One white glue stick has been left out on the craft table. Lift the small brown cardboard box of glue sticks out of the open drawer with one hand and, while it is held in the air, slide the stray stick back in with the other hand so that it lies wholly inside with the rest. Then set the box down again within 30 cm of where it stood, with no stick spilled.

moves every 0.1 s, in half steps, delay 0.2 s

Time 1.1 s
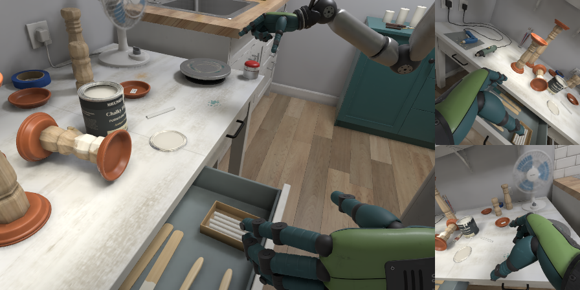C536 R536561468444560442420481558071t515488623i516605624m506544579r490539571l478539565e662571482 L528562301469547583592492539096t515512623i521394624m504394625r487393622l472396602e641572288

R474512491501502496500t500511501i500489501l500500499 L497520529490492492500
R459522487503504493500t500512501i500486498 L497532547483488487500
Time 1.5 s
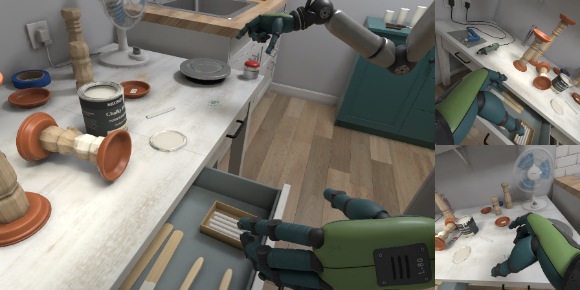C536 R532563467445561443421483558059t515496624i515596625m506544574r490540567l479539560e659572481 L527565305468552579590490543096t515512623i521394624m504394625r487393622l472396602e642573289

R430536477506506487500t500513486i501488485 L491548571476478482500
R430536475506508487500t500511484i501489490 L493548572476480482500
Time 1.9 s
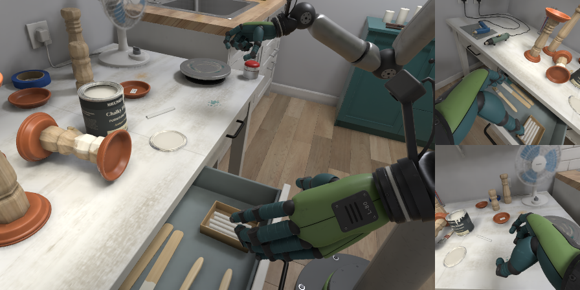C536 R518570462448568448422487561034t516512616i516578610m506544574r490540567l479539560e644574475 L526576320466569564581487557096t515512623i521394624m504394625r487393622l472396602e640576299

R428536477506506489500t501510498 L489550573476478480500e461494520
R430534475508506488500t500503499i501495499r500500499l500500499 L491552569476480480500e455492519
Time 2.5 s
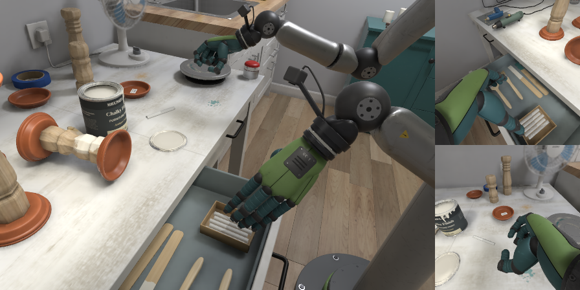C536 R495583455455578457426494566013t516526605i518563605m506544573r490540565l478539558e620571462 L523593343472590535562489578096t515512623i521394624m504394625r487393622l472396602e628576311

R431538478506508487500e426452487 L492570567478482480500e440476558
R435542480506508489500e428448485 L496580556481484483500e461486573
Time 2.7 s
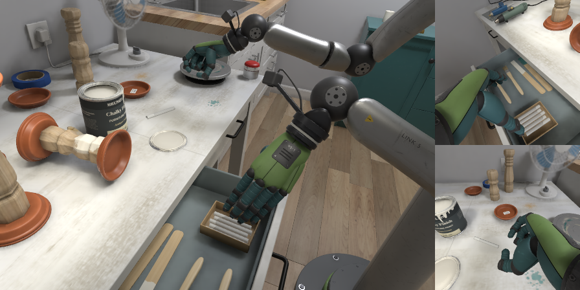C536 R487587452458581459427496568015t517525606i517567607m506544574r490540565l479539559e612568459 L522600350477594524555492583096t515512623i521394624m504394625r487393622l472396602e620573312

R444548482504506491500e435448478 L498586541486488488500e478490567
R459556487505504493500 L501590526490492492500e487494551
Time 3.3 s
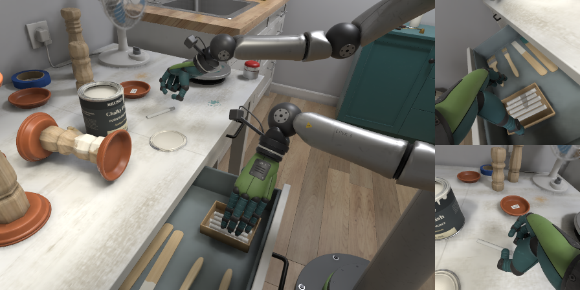C536 R472604448464587465430500572015t517525606i517568608m506544574r490540566l478539559e592553452 L522627362488599507543499590096t515512623i521394624m504394625r487393622l472396602e609569331

L500518500
hold
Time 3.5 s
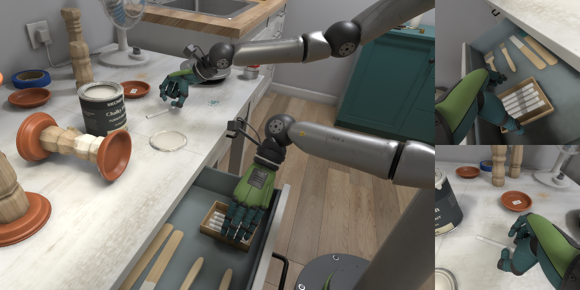C536 R471609447464587465430500572015t517525606i517568608m506544574r490540566l478539559e590552450 L523634362488599505542500591096t515512623i521394624m504394625r487393622l472396602e607567333

R502500500
hold
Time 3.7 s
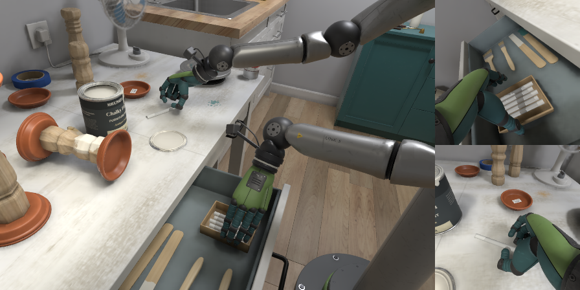C536 R471609448464587465430500572015t517525606i517568608m506544574r490540566l478539559e590551450 L523635362488599505542500591096t515512623i521394624m504394625r487393622l472396602e606566333

R500500500 L504510499
L510522498500502500500
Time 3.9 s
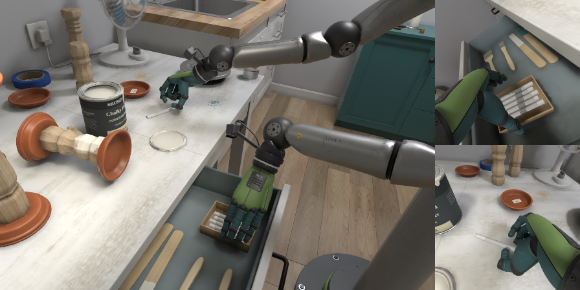C536 R472610448464587465430500572015t517525606i517568608m506544574r490540566l478539559e590552450 L523635362489599505542500591096t515512623i521394624m504394625r487393622l472396602e606566333

L510528500
L504528501e496496503
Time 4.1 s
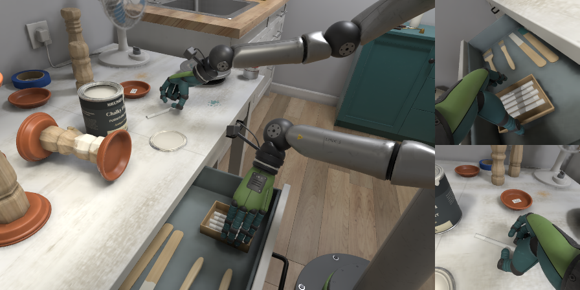C536 R472610448464587465430500572015t517525606i517568608m506544574r490540566l478539559e590552450 L523636362489599505542500591096t515512623i521394624m504394625r487393622l472396602e606566333

L500524502e489492504
L500522498e491492504
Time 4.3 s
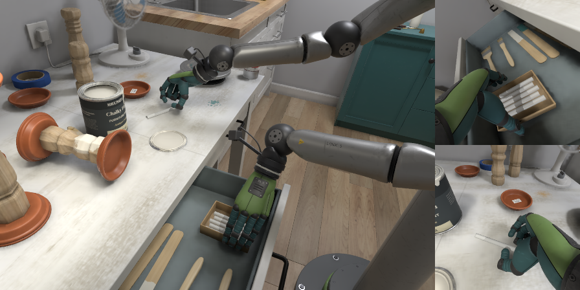C536 R472609448464587465430500572015t517525606i517568608m506544574r490540566l478539559e590552450 L524640362489599505543500590096t515512623i521394624m504394625r487393622l472396602e607567333

L502516500
L500506500
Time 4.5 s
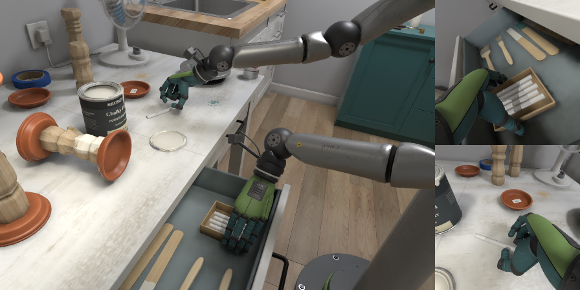C536 R472609448464587465430500572015t517525606i517568608m506544574r490540566l478539559e590552450 L524642362489599505543500590096t515512623i521394624m504394625r487393622l472396602e606566334

hold
Lm500501500r500501500
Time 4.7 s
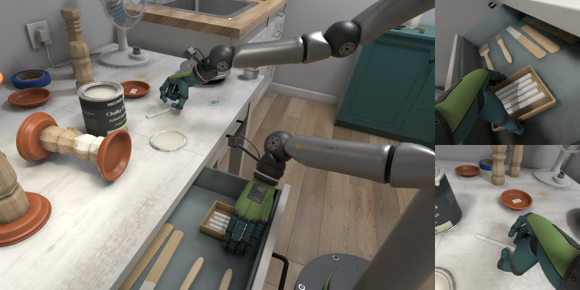C536 R472609448464587465430500572015t517525606i517568608m506544574r490540566l478539559e590552450 L524644362489599505543500590096t515512623i521394624m504394625r487393622l472396602e605566334

Lt500496501i500505501m500505500r500505500l500503502
hold
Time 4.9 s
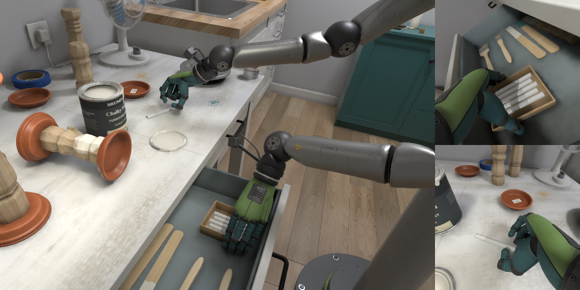C536 R472609448464587465430500572015t517525606i517568608m506544574r490540566l478539559e590552450 L524644362489599505543500590096t515512623i521394624m504394625r487393622l472396602e605566334

Lt500496501i500505501m500505500r500505500l500503502
Li500501500m500505500r500505500l500504502
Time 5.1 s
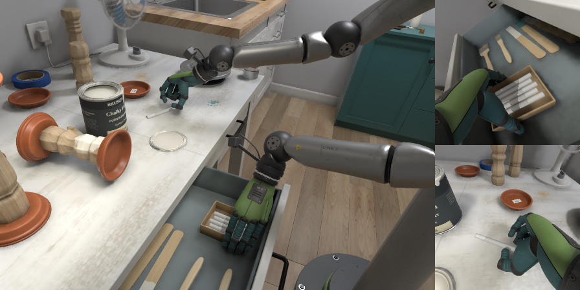C536 R472609448464587465430500572015t517525606i517568608m506544574r490540566l478539559e590552450 L524644362489599505543500590096t515512623i521395625m504395625r487395622l472396602e605566334

Lm500505500r500505500
Lm500505500r500505500l500503502
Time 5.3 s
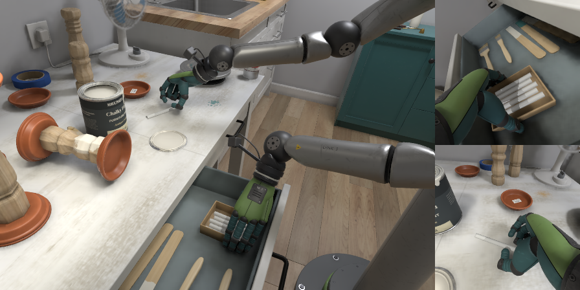C536 R472609448464587465430500572015t517525606i517568608m506544574r490540566l478539559e590552450 L524644362489599505543500590095t515509624i521399625m504399625r488399622l472399604e605566334

Lm500505500r500505500l500498499
Lt500493502i500504501m500501500l500499499
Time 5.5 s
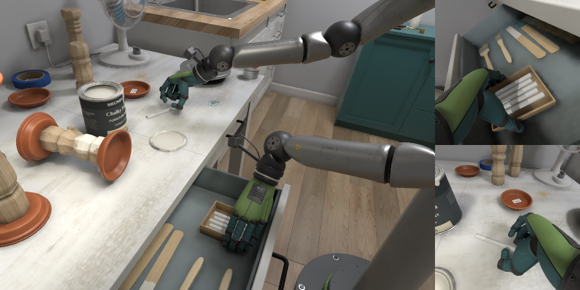C536 R472609448464587465430500572015t517525606i517568608m506544574r490540566l478539559e590552450 L524644362489599505543500590094t515509624i521399625m504402625r488402622l472401605e605566334

Lt500485503i500507502m500502500r500501500l500501500
Lt500476503i500511502m500503500r500502500
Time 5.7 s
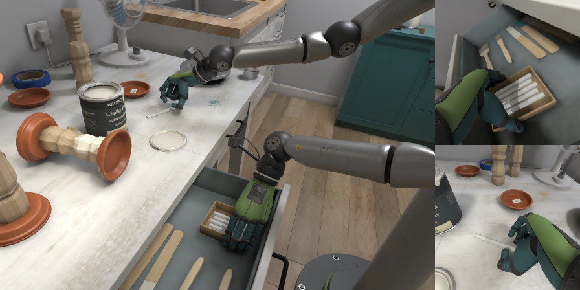C536 R472609448464587465430500572015t517525606i517568608m506544574r490540566l478539559e590552450 L524644362489599505543500590093t516509624i521399625m504404625r487404621l472401605e605566334

L500486500m500505501l500502501
L500462500t498480502m500505500r500504501l500502501
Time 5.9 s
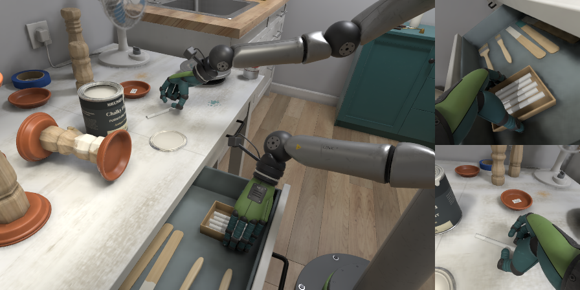C536 R472609448464587465430500572015t517525606i517568608m506544574r490540566l478539559e590552450 L524643362489599505543500590090t516507624i521401626m504403625r487404621l472403606e605566334

L500432500502500502500t497483502i500509502m500506500l500503501
L500410500503500504500l500502501
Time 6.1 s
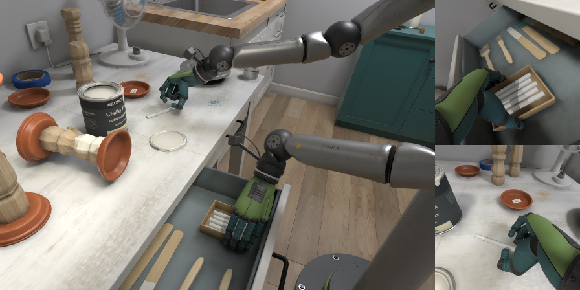C536 R471610448464587465430500572015t517525606i517568608m506544574r490540566l478539559e590552450 L524641362489599505543500590086t517504625i521402626m504403626r487404621l472403606e605566333

L500398500501500506500r501503500e498500460
L500396500501500504500e491494465
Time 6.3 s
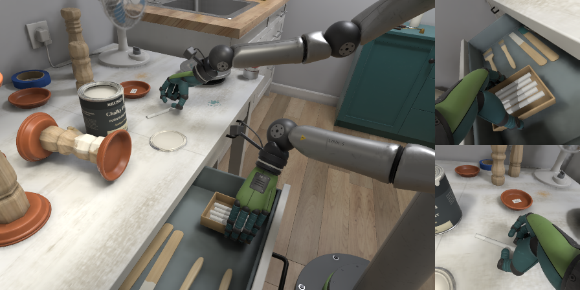C536 R472609448464587465430500572015t517525606i517568608m506544574r490540566l478539559e590552450 L524633362488599506543500590086t517504625i521402626m504404625r487404622l472404606e606567330

L500394500503504504500e490492469
L500398500502512502500e490490469
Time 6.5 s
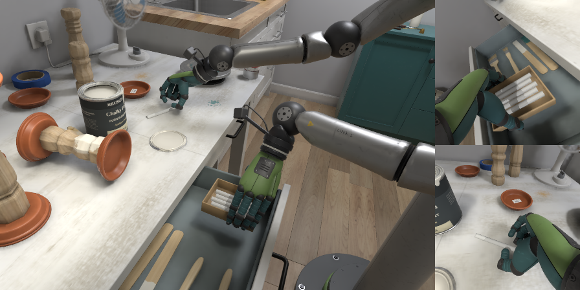C536 R472609448464587465430500572015t517525606i517568608m506544574r490540566l478539559e590552450 L524621362485599506543500590087t516505625i521402626m504404625r487405622l472403606e606567326

L500418498500516500500e489490472
L500446498500518500500e491490473
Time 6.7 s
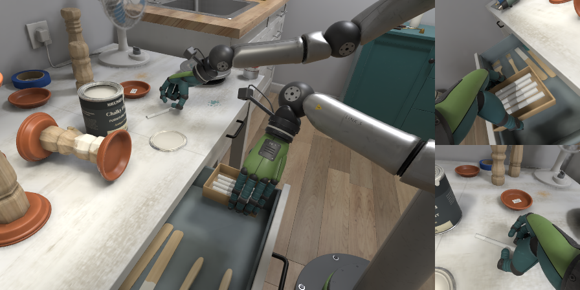C536 R472609448464587465430500572015t517525606i517568608m506544574r490540566l478539559e590552450 L524610362485598508545500589087t516505625i521402626m504404625r488404622l472403606e605566322

L500472500500516500500
hold
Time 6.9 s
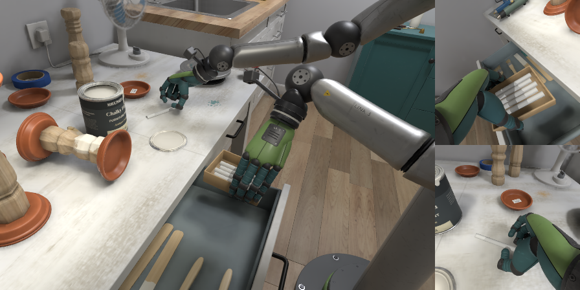C536 R472609448464587465430500572015t517525606i517568608m506544574r490540566l478539559e590552450 L524603362485598509549500587087t516505625i521402626m504404625r488404622l472403606e604565319

hold
hold
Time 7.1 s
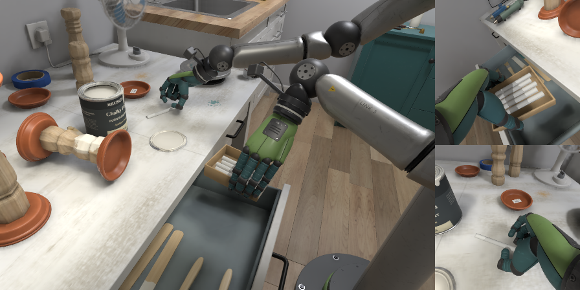C536 R472609448464587465430500572015t517525606i517568608m506544574r490540566l478539559e590552450 L524600362486599510555500584087t516505625i521402626m504404625r488404622l472403606e604564316

hold
R500502500 Lt497482502m501504500r500503500l500501500
R498508502
R498510502
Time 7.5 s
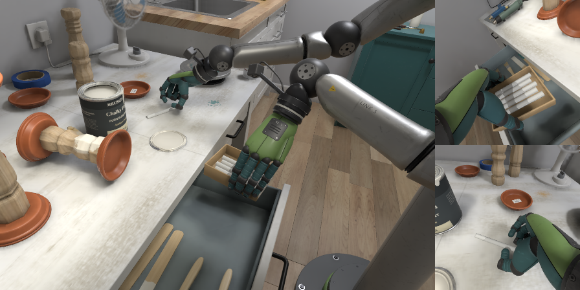C536 R472609448464587465430500572015t517525606i517568608m506544574r490540566l478539559e590552450 L524600362486599510555500584087t516505625i521402626m504404625r488404622l472403606e604564316

R499510504 Ll499502501
R499510504
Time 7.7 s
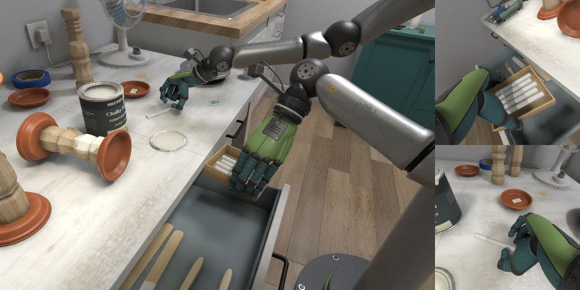C536 R472610448464587465430500572015t517525606i517568608m506544574r490540566l478539559e590551450 L524600362486599510555500584087t515505625i521402626m504404625r487405622l472403606e604564316

R498512502
R498512500500502500500
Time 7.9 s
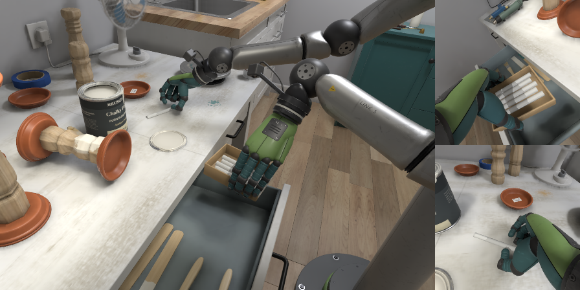C536 R471611448464587465430500572015t517525606i517568608m506544574r490540566l478539559e589551450 L524600362486599510555500584087t515505625i521402626m504404625r487405622l472404606e604564316

R500510500
R500510500500500500500
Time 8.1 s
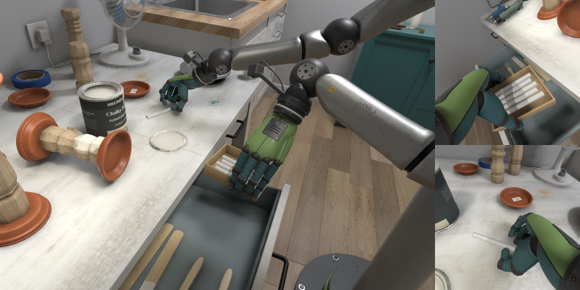C536 R471613449464587465430500572015t517525606i517568608m506544574r490540566l478539559e589550449 L524600362486599510555500584087t515505625i521402626m504404625r487405622l472404607e604564316

R500512500
R500512500
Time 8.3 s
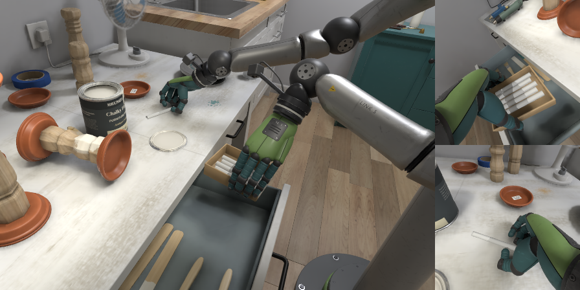C536 R471614449464587466431500572015t517525606i517568608m506544574r490540566l478539559e588549449 L524600362486599510555500584087t515505625i521402626m504404625r487405622l472404607e604564316

R500500500 Lt496482502r501504501l500501500
hold
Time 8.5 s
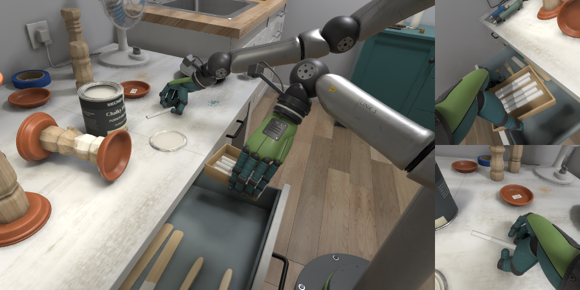C536 R471615449464587465431500572015t517525606i517568607m506544574r490540566l478539559e587548448 L524600362486599510555500584087t515505625i521402626m504404625r487405622l472404607e604564316

hold
Li500508501r500502500
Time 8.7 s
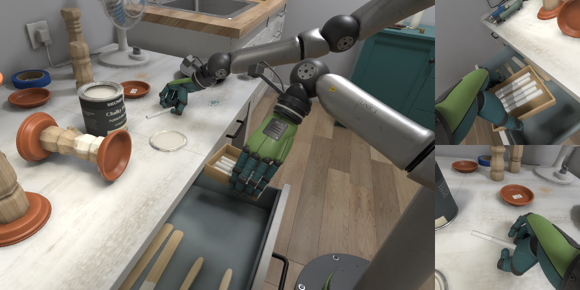C536 R471615449464587465431500572015t518525606i517568607m506544574r490540566l478539559e587548448 L524600362486598510555500584087t515505625i521402626m504404625r487405622l472404606e604564316

hold
hold
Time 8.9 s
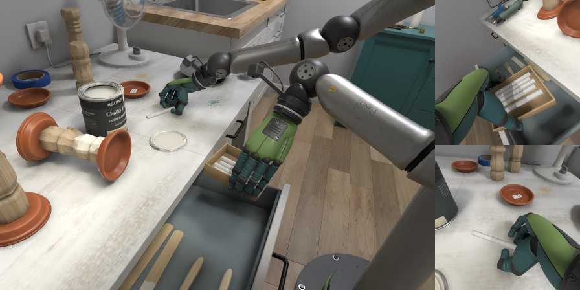C536 R471615449464587465431500572015t518525606i517568608m506544574r490540566l478539559e587548448 L524600362486599510555500584087t515505625i521403626m504404625r488405622l472404606e604564316

Rt500501500i500499500
Rt500505500i501495500
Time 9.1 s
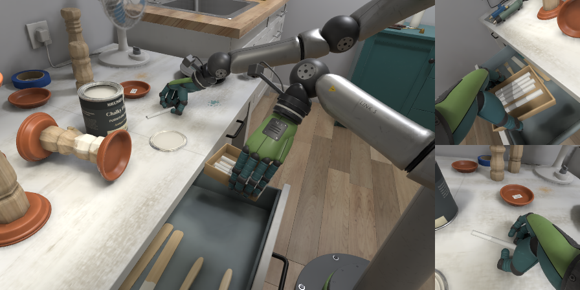C536 R471615449464587465431500572015t518525606i517568607m506544574r490540566l478539559e587548448 L524600362486599510555500584086t515505625i521403626m504404625r488404622l472404606e604564316

hold
Ri501495500
